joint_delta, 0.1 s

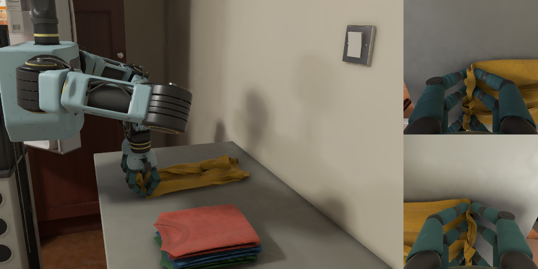R joints 85 27 -114 127 -112 71 96, 288 -45 794, 3 3 -100, -99 -16 -3, 1, tips 19 -11 128, 19 7 127, -19 9 128, -19 -9 128. L joints 72 36 -104 132 -120 82 110, 276 71 795, 4 -2 -100, 99 16 4, 3, tips 19 11 128, 19 -8 127, -19 -10 128, -19 9 128. Torso joints 661. Base. Camera 233 -1050 1292, 22 93 -30, 98 -22 2

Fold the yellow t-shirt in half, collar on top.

R499500500494501498495499t500516491i500476485m500474484r500526484 L499502500496501496496497t500484493i500524485m500525485r500474484 B500500500
